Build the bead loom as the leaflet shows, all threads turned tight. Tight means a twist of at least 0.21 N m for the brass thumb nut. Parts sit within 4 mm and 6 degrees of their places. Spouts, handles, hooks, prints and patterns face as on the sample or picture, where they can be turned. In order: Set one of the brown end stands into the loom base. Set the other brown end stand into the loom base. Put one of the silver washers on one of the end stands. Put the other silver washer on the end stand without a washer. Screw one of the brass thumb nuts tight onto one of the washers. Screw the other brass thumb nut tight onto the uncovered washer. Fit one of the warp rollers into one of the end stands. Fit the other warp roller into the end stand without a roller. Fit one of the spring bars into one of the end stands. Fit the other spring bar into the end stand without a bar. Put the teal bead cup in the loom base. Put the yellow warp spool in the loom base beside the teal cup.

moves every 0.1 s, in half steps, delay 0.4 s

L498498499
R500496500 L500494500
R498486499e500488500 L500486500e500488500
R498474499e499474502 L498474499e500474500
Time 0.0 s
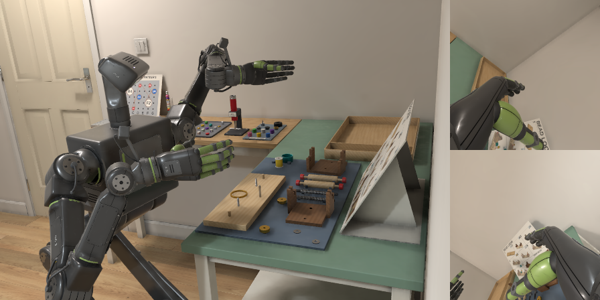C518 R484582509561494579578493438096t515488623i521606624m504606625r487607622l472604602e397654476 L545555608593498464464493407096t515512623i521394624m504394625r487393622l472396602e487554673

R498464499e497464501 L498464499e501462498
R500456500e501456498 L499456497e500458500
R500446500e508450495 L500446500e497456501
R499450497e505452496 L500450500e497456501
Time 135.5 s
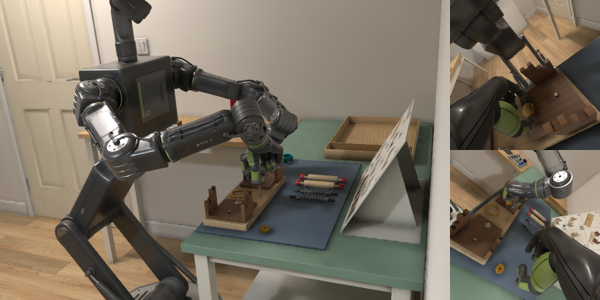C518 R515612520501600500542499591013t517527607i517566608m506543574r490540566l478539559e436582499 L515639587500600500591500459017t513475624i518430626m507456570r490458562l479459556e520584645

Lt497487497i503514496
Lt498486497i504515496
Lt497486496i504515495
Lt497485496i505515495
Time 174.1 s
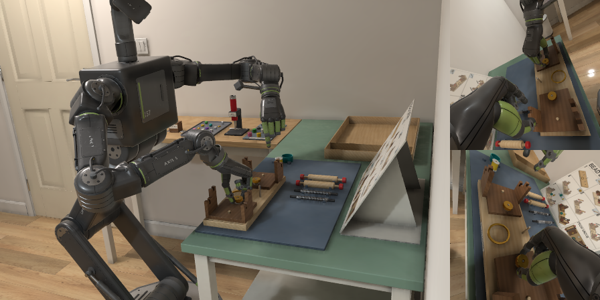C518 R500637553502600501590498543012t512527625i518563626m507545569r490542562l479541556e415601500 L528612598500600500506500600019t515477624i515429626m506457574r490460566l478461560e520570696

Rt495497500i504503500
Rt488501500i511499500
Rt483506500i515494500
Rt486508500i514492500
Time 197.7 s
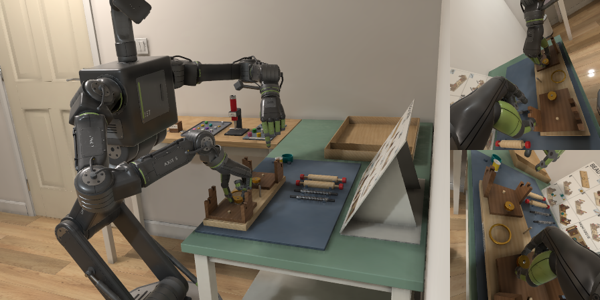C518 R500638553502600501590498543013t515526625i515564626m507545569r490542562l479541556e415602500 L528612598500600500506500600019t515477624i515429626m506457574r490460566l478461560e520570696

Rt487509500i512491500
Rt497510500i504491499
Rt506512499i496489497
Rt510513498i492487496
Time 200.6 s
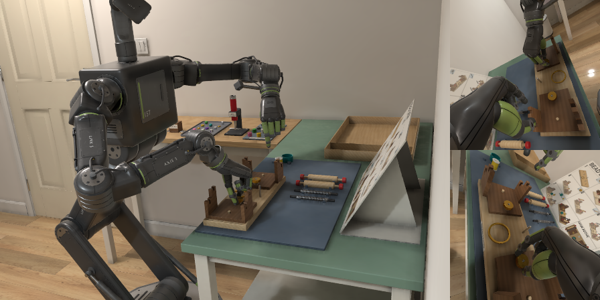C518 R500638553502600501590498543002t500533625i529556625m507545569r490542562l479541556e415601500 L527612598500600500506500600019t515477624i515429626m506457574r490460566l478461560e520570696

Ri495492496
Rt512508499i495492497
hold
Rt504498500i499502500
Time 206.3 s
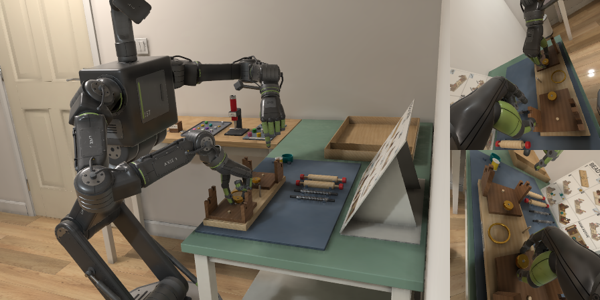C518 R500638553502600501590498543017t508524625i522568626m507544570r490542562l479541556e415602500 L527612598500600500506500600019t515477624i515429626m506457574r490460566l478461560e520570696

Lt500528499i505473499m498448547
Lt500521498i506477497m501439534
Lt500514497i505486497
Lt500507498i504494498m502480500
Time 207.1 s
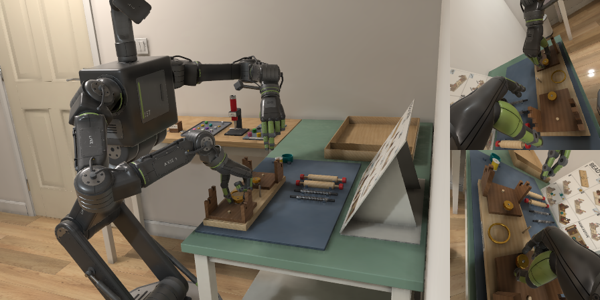C518 R500638553502600501590498543018t515523624i516570626m507544574r490540566l478539559e415601500 L527612598500600500506500600094t515508624i522398626m506399626r490460566l478461560e520570696

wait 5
R497496501 Lt500498501i500499500m500501500
R497476501 Lt500484501i500510500m500512500
R498454499 L497498498
R498442499501504498500 L488502485498490499500t500488501i500510500m500512500
R499438497505510496500 L480508471498480499500i500509499m500512500
R499442483510518492500 L472514457500472500500t500494499i500511500m500512500
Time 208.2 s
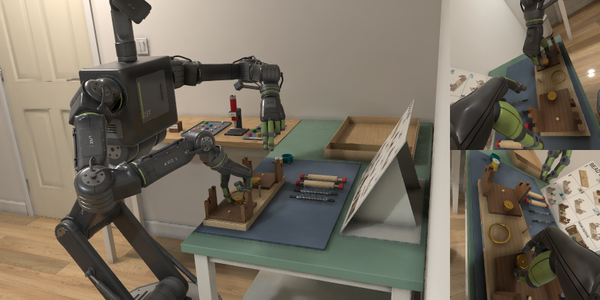C518 R500638553502600501590498543018t515523624i516570626m507544574r490540566l478539559e415601500 L527612598500600500506500600096t515512623i524397625m506394625r490460566l478461560e520570696

R500452465515524488500 L466516448500466500500t500500498i500511500m500512500
R501466449517528487500 L464516445501464498500t500495499i500512500m500512500
R503476438517530487500 L465516446500464500500t500492500i500511500m500512500
R504482432518532485500 L465516446500464500500t500490500i500505500m500505500
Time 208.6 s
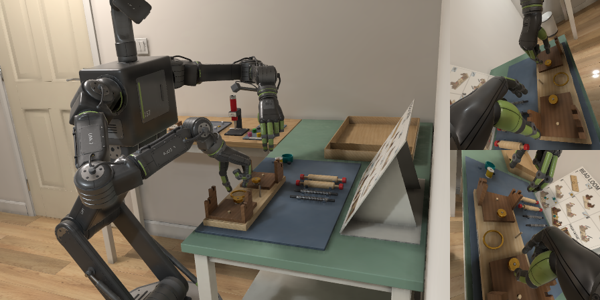C518 R500627553503600502592496539018t515523624i516570626m507544574r490540566l478539559e417598498 L526613595500600499499501600071t515495627i524410626m506408625r490460566l478461560e521571695

R506486433517532484500e442478490 L466516448500464500500t500490500i500503500m500504500
R506486433517530484500 L464516447498464499500t500499500m500501500
R506486433516530486500 L466516448498462499500t500498499i500504499m500505499r500500499l501500499
R503488434516530486500 L466516448500462500500t500496500i500501500m500501500r500500501l501500500
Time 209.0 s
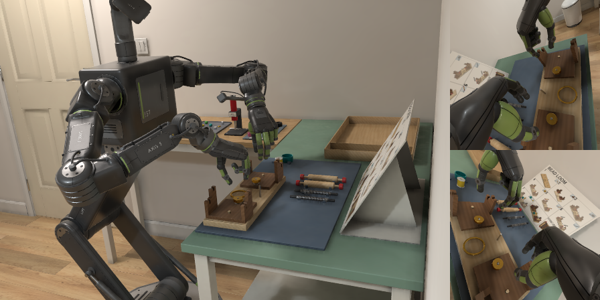C518 R501618543514598513597484519018t515523624i516571626m507544574r490540566l478539559e407594495 L519617583501600500474500596051t515491625i524425626m506424625r490460566l478461560e524573683

R505488435517530484500 L466516448500464500500t500495500i500501500m500501500r499500500
R505488435517532484500 L466516448500466500500t501492499i500503500m500502500r500500498l500500499e484512412
R504486437517532487500 L467518451500464500500t500498500i500501500m500501500r500499500l500500501
R504486437517530487500 L470522453498466499500t500499500i500499500m500499500r500500501l500500501
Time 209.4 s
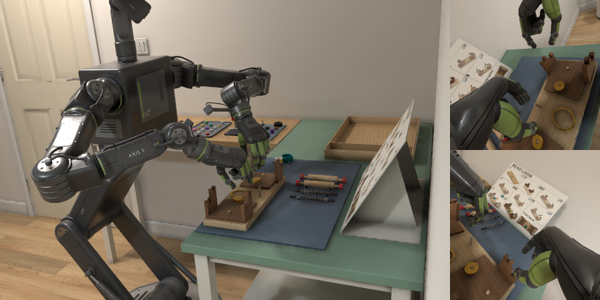C518 R503615528529594520596472494019t515523624i516571626m507544574r490540566l478539559e395590493 L511621571501600500449501586041t515484625i524428625m506428625r490460566l478461560e525577665

R507488436517530484500 L473526460498470499500l500500501
R507488436517532484500 L481528474500478500500
R506486438516532486500 L488526488500488500500
R506486438516532486500 L497516498
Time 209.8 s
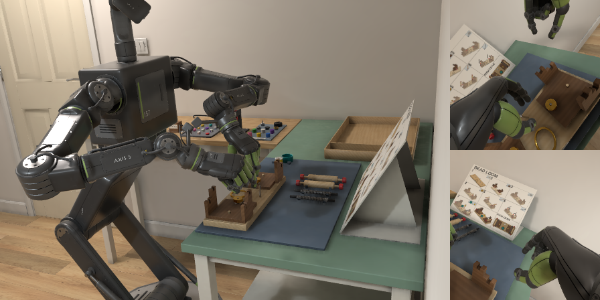C518 R504613513544587524588465468019t515523624i516571626m507544574r490540566l478539559e387588494 L504625559500600500427500569031t515477624i524431625m506430625r490460565l479461559e521581646

R506486440516530486500 L499504502
R505490447515526488500
R503492457511522490500
R500492477506512494500
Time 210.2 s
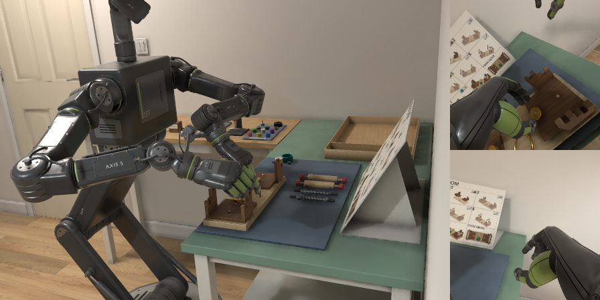C518 R506610498558578523574461444019t515523624i516571626m507544574r490540566l478539559e384590495 L500631553500600500417500556034t515478625i524429625m506429625r490460566l478461560e516586635

R499496494501504498500
R501496503
hold
hold
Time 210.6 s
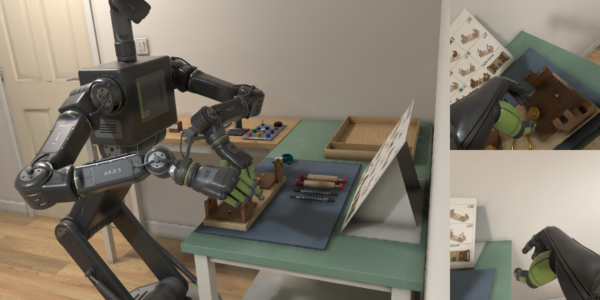C518 R508607486569570519558463427019t515523624i516571626m507544574r490540566l478539559e385596498 L500632553500600500417500555034t515478625i524429625m506429625r490460566l478461560e515586635

hold
R498498503
hold
L501498503
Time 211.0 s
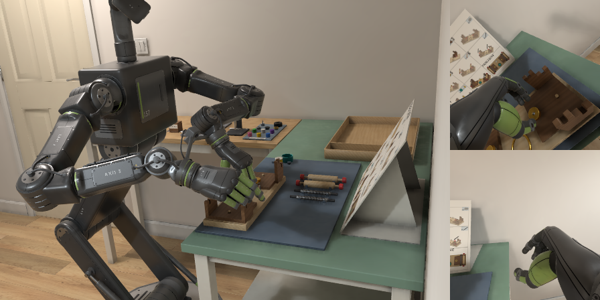C518 R508607485570569518556463426019t515523624i516571626m507544574r490540566l478539559e385597498 L500632553500600500417500556034t515478625i524429625m506428625r490460566l478461560e515586635

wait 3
L498510503
L496524502
L496530502
L498528503500502500500
L499516502
L499504502
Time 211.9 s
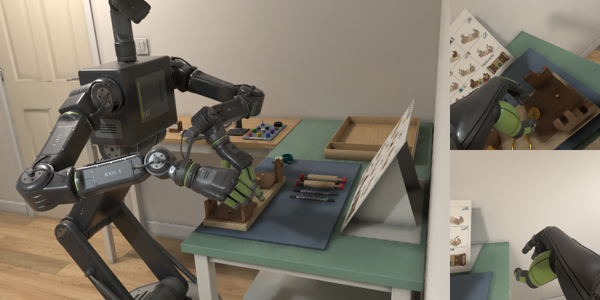C518 R508607485570569518556463426019t515523624i516571626m507544574r490540566l478539559e385597498 L500633553500600500417501556034t515478625i524429625m506428625r490460566l478461560e515587635

hold
hold
Lt500494500i500505500m500505500
L501498503
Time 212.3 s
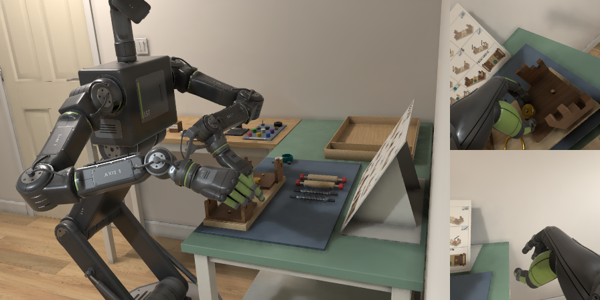C518 R508607485570569518556463426019t515523624i516571626m507544574r490540566l478539559e385597498 L500639553500600500417500556034t515478625i524429625m506428625r490460566l478461560e514590636

Li500505500m500505500
Lt499500500i500505500m500505500
Li500505500m500505500
Lt500500499i500505500m500505500
Li500505500m500501500
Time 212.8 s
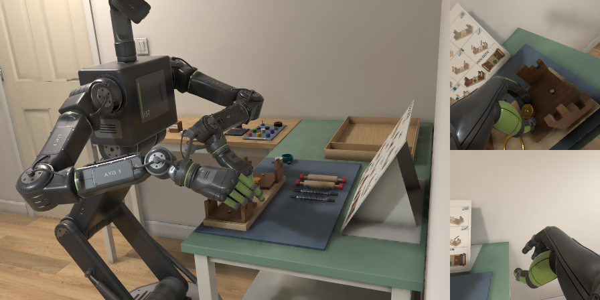C518 R508607485570569518556463426019t515523624i516571626m507544574r490540566l478539559e385597498 L500639553500600500417500556028t515475625i524432625m506432625r490460566l478461560e514590636

Lt500493499i500502499m500502499r500500499
L498498503498500499500t501481496i499507498m500507497r500500497l501500498
Lt502471491i498511495m499512494l501500497
Lt501478494i498510497m499510496r500500497
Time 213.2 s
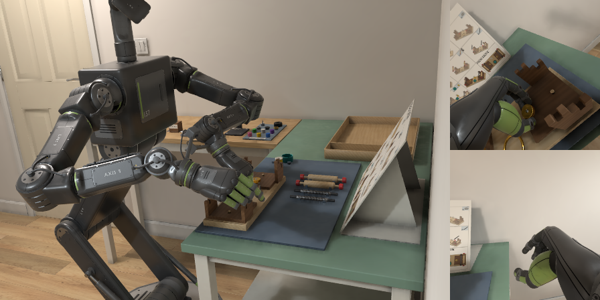C518 R508607485570569518556463426019t515523624i516571626m507544574r490540566l478539559e385597498 L500639553500600500417500556024t515476625i524437626m506437626r490460566l478461560e514590636

Lt501478493i498511496m499511496r500500497l501500497
Lt501477493i498512496m500511496r500500497
Lt501475492r500500497l501500498
L501496503500502500500i498512496m500511495r500500497l500500498
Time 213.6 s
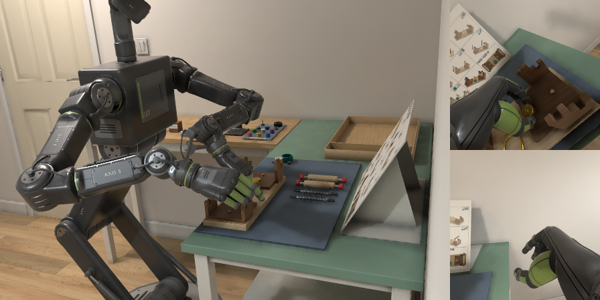C518 R508607485570569518556463426019t515523624i516571626m507544574r490540566l478539559e385597498 L500639553501600499417501556020t516473624i524438625m506438625r490460564l479461558e514590636

L501496503500512500500t502473491i497513496m500512495l500500498e507490507
L499498502500526500500t502470489i497514495m500513494r500499497l500500498
L499498502500532500500i497515494l500499498
L499498502499532502500t500469488
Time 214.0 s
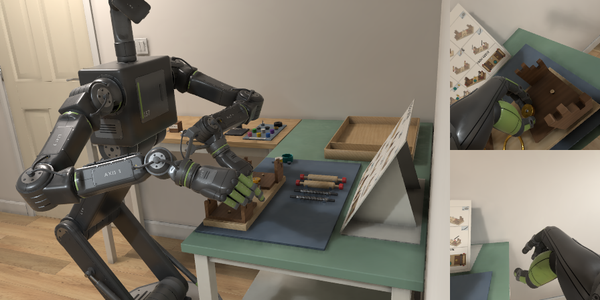C518 R508607485570569518556463426019t515523624i516571626m507544574r490540566l478539559e385597498 L500639553501600499417501556019t516473624i524439625m506438625r490460561l479461555e514590636

L499498502500532500500r500499499l500499499
L500496504498532499500
L501496503498534499500t496470488r500499499l500499499e512484522
L501498503500534500500
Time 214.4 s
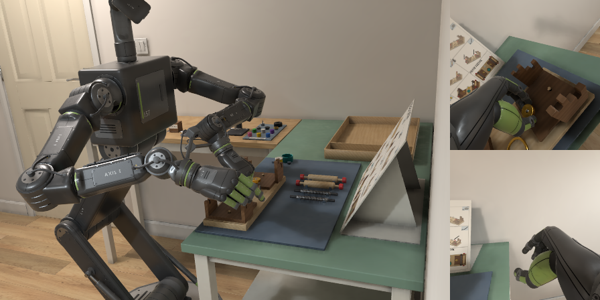C518 R508607485570569518556463426019t515523624i516571626m507544574r490540566l478539559e385597498 L500639553501600500429501570019t518473625i523439625m506439625r490460558l479460552e516588639

L499498502500532500500t493471489r499499499l500499499
L499496502499532502500
L499496502499532502500
L497498501500534500500t492471488m499511495r500499500
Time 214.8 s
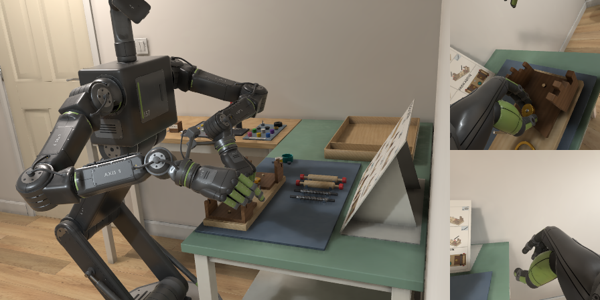C518 R508607485570569518556463426019t515523624i516571626m507544574r490540566l478539559e385597498 L500639553501600499448501585018t521472624i523438625m506439625r490459557l478459552e519586644

L496498502500534500500e507480507
L498496503498530499500t491471488m500510495
L499496502498520499500
Lt490472489i498517494
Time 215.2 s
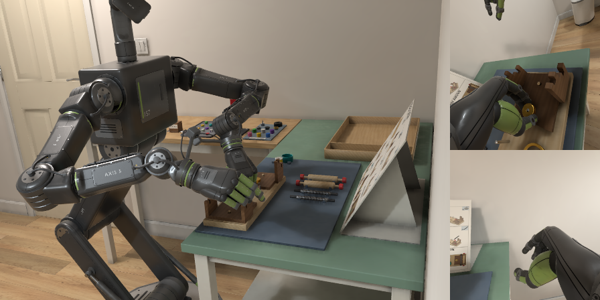C518 R508607485570569518556463426019t515523624i516571626m507544574r490540566l478539559e385596498 L500639553500600499469501595018t521472624i523438625m506441624r490458556l478458551e521584648

hold
hold
hold
Lt497479493i498512496m500508497
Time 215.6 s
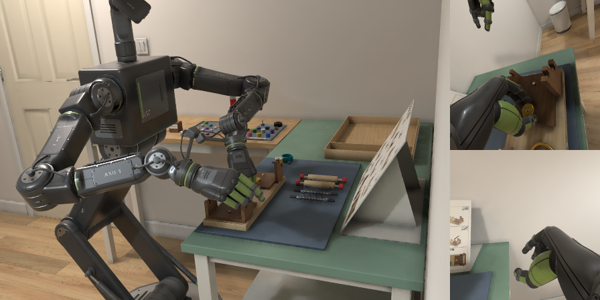C518 R508607485570569518556463426019t515523624i516571626m507544574r490540566l478539559e385596498 L500639553501600499486501599018t520472624i523437625m506440624r490457556l478458551e522581649

Lt497492498i499504499m500503499
Lt500501500i500499500m500499500
Lt499503500i500497500m500497500
Lt499504500i500495500m500494500
L498498503t496504500i500494500m500491500r500501502l501501504
Lt495503500m501491500r500502506l500501503
Lt496500500m501495501r500501504l501502506
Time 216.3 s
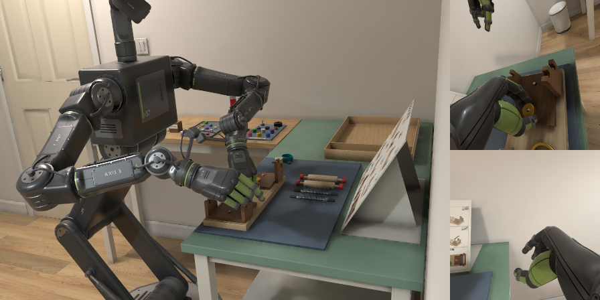C518 R508607485570569518556463426019t515523624i516571626m507544574r490540566l478539559e385596498 L500639553501600499486501599020t521473624i524437626m506440625r490457556l478458551e522581649

Lt498498500m500499501r500501503l500501503
Lm500501500r500500502l500500503
Ll500500502
Lr500500502
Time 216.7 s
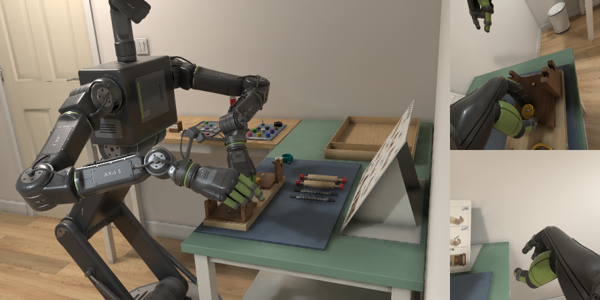C518 R508607485570569518556463426019t515523624i516571626m507544574r490540566l478539559e385596498 L500639552501600499487501599032t517478624i524431626m506431625r490458558l478459553e522580649

Lr500500502
L500496504t499502500i500498500m500498500r500500502l501500501
L503480511r500500502
L508464521l501500501
L520460548t500501500
L529466574502502501500r500501501
